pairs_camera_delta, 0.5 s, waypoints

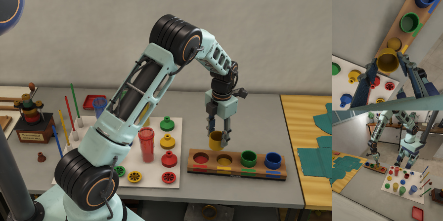R 181 91 1326, 2 77 64, 61 50 -62, 54. Base. Camera 1058, -3 -77 -64

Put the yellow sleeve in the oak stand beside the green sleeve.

position x=+31 y=+41 z=+14 rotation rx=+0.0 ry=-1.0 rz=-1.3 grip=-4
